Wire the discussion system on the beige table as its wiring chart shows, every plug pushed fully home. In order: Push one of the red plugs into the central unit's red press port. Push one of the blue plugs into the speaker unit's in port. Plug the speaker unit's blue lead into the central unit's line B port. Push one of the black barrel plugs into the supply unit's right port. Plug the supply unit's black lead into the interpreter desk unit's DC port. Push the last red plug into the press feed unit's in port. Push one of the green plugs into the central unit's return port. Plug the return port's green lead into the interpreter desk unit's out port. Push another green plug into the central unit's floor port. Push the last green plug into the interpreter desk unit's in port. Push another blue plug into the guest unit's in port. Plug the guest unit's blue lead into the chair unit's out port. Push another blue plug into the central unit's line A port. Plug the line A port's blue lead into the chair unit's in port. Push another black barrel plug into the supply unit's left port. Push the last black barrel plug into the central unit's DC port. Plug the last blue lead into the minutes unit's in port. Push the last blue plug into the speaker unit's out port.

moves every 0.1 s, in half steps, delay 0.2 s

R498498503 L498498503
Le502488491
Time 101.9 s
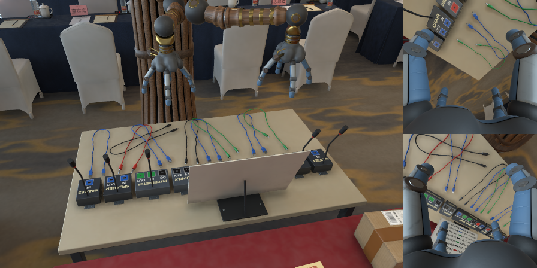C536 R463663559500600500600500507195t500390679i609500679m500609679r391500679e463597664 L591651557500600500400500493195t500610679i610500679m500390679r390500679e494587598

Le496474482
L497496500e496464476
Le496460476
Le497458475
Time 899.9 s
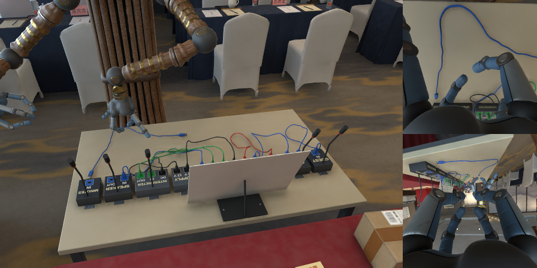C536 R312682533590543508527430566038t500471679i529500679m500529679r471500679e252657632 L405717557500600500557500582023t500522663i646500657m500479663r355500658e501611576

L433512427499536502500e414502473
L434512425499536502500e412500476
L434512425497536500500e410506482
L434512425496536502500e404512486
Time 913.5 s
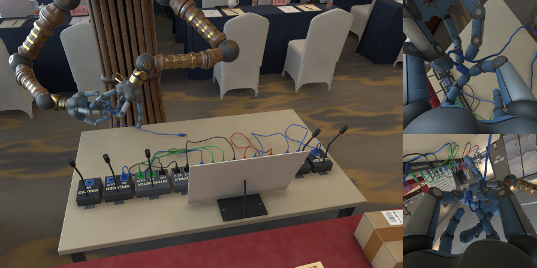C536 R393685550599511491513406532043t500469678i532501678m501532679r468500679e259666637 L402693550448581472471514595005t500511661i615500677m500487661r384500677e532639615

R512506501t500502500i498499500m500497499r503500499
R512508501t500506497i492499497m500491496r509500496
R512506501t500499500i500499501m500500501r500500501
R509504502t500498501r498500501
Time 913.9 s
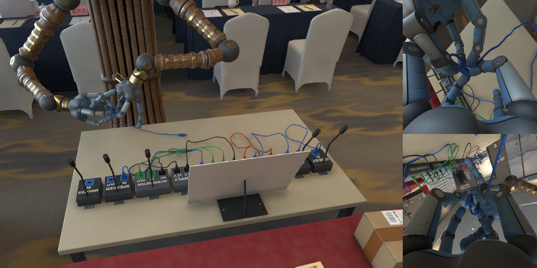C536 R395686550599511491513406532037t500472679i529501678m500528678r472500678e260667637 L402693551448581472471514595005t500511661i615500677m500487661r384500677e532639615

Ri504498503m500504502
Ri504498503
Rt500503500i502498502m500497500r502500500
Rt500505500i498498501m500495500r504500500
Rt500505500i497499501m500495500
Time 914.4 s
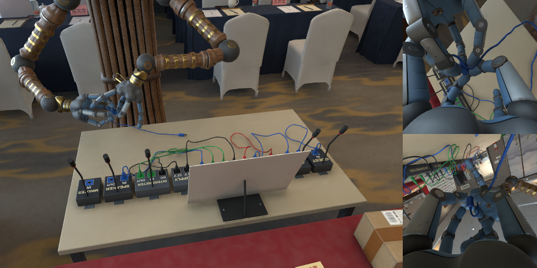C536 R396687550599511491514406532037t500471679i526501678m500528679r472500678e261667636 L402693550448581472471514595005t500511661i615500677m500487661r384500677e532639615

Rt500505500m500495500r504500500
Rt500505500i497498501m500495500r504500500
Rt500505500i496498500m500495500r504500500
Rt500505500i495498500m500494500r505500500
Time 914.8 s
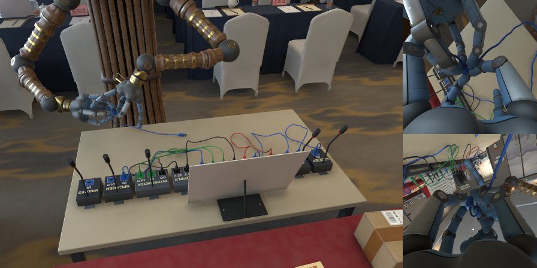C536 R396687550599511492514406532025t500478679i523502678m500523679r476500679e261667636 L402693550448581472471514595005t500511660i615500677m500486661r384500677e532639615

Rt500505500i495498500m500494500r505500500
Rt500505500i495498500m500494500r505500500
Rt500505500i495498500m500496499r505500500
Rt500501500i494499500m500499499r500500499
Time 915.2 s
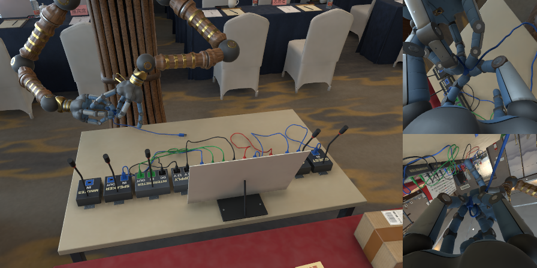C536 R396687550599511492514406532013t500484679i519501679m500517680r481500679e261667636 L402693550448581472471514595005t500511660i615500677m500486661r384500677e532639615

Rt500500499i493499499
Ri495499499
Rt500513493i483498490m501481490r518500491
Rt500524486i469498478m501466478r533500480
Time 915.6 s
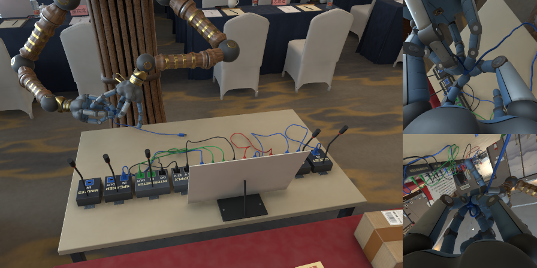C536 R396687550599511492514406532012t500485680i516502680m499517680r481500679e261667636 L402693550448581472471514595005t500511660i615500677m500486661r384500677e532639615

Rt500530479i459498466m501457466r542500468
Ri460499467
Rm501459467r540500469
Rt500528480
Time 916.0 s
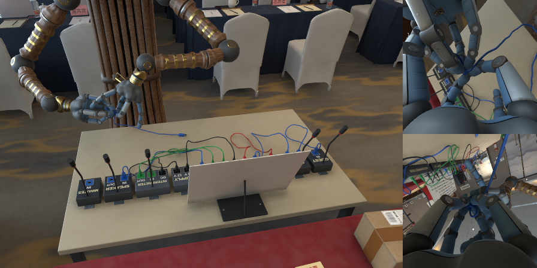C536 R396687550599512492514406532006t500488678i514501679m499514679r484500678e261667636 L402693550448581472471514595005t500511660i615500677m500486661r384500677e532639614

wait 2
R502496501 Lm500525479
R503494500
Lt500485487
Lt500485488i501500500
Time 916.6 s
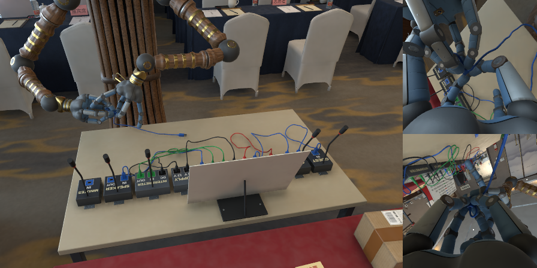C536 R396687550599512492514406532006t500488678i514501679m499514679r485500678e260667636 L402693550448581472471514595005t500511660i615500677m500486661r384500677e532639614

Lt500490492i508500497m500519486r493500496
Lt500500498i517500491m500506496r480500489
Lt500507502i522500487m500497501r478500487
Lt500507502i520500486m499495502r484500489
Lt500507503i515500489m499495502r487500490
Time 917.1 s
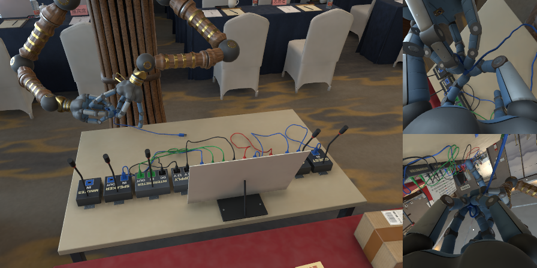C536 R396687550599512492514406532006t500488678i514501679m499514679r485500678e260667636 L402692550448581472471514595007t500512660i627500671m501486661r371500670e532638614

L501498506t500507502m499495501
R500498500 L509486512t500507502m500495501
L515474520t500506501m500496500
R499498502497498500500 L515470530e519484512
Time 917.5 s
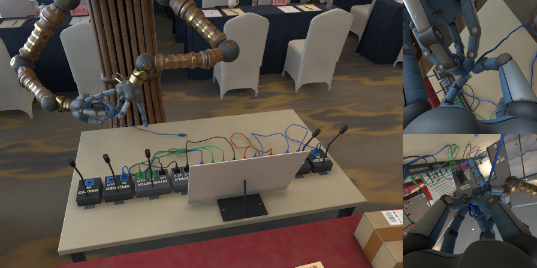C536 R396687550599512491514406532006t500488678i514501679m499514678r485499678e261667636 L402692551448581472471514595023t500521663i645500658m500479663r354500658e533638615

R500498503494496498500 L511472537m500500499e517486514
L509476543t500498499m500502499e515494517
L507480546t500496499e514498518
L503480551m500502500e512498517
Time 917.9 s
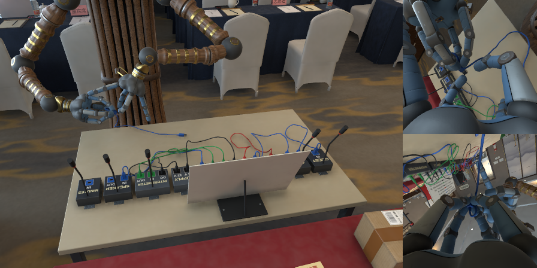C536 R396687550599510493512407534006t500488678i514501679m499514678r485499678e262668636 L405686558448581472471514595030t500526664i646500658m500476663r354500658e537636619

L503482548e512498517
L501490531e505500509
Le502498501
hold
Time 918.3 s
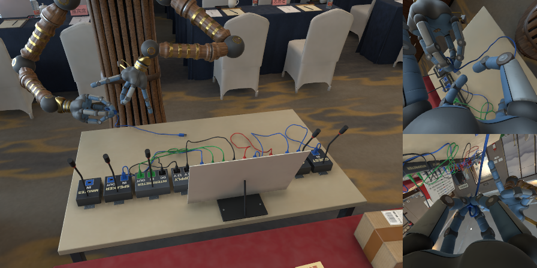C536 R396687550599510493512407534006t500488678i514501679m499514678r485499678e262668636 L405682567448581472471515595024t500522663i646500658m500478663r354500658e539636622

hold
hold
hold
hold
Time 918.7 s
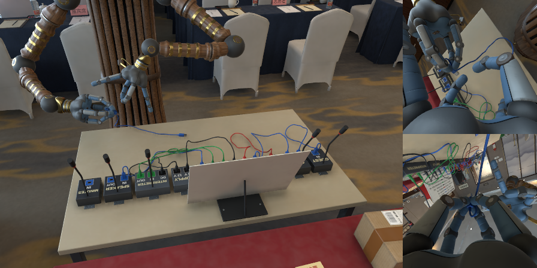C536 R396687550599510493512407534006t500488678i514501679m499514678r485499678e262668636 L405682568448581472471514595024t500522663i646500658m500478663r354500658e539636623

R502498501
hold
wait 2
R497500488509506512500 L531506496501506488500
R494500472520510523500 L559516490504512475500
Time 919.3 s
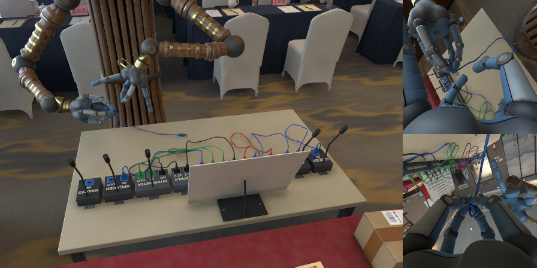C536 R396687549599510493512407534006t500488678i514501679m499514678r485499678e262668636 L405682568448581472471514595024t500522663i646500658m500478663r354500658e539636623

R493500467523514526500e441412410 L567520486505514471500
R495500468523516523500e444398403 L567520486507514472500e513428467
R494498469521516522500e457394403 L564516487508516473500e509430469
R495498471518516522500e474404413 L563516488507516475500e504438472
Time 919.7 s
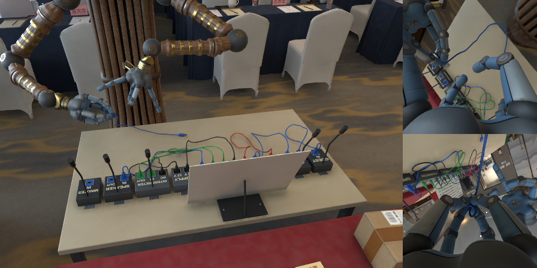C536 R395688543595527488529406519006t500488678i514501679m499514678r485499678e250650619 L418686565461589478482516597024t500522663i646500658m500478663r354500658e543622617

R495500473517516521500e486406415 L559516490506514477500e500448474
R496498476516516518500e493400413 L553514491507512478500e497456475
R496498476515516517500e500426432 L550514491509512479500e494460475
R497498475516516518500e510474462 L554514489509512479500e493462477
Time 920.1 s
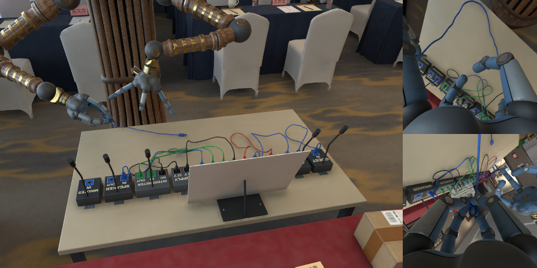C536 R394689537589542483543410503006t500488678i514501679m499514678r485499678e246634605 L430690563474595486495513599024t500522663i646500658m500478663r354500658e544612613

R497500472517518521500e516504477 L557516489507514478500e491462475
R495500471517522521500e520514481 L560518489509516476500
R495500468517524521500 L563518488511516476500
R494500465517526521500 L543512491508510483500
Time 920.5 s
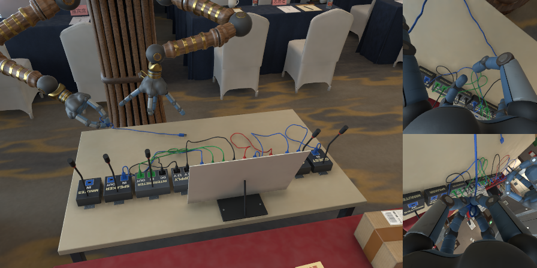C536 R392689529578558478556419484006t500488678i514501679m499514678r485499678e248626594 L445694560490599495508506599024t500522663i646500658m500478663r354500658e543601608

R496502466515526522500
R498500468515526522500 L503498502501500498500
R498500468514528521500
R498502468513528523500
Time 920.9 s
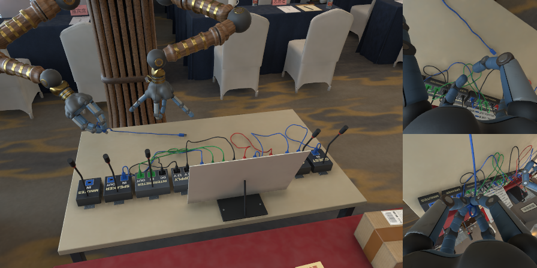C536 R390690521563573473563432463006t500488678i514501679m499514678r485499678e254628586 L452697558500600500515500599024t500522663i646500658m500478663r354500658e541599605

R498502468511528521500
R498502468511530521500 L499500502
R498502468510530520500e551482441
R498504468510530520500
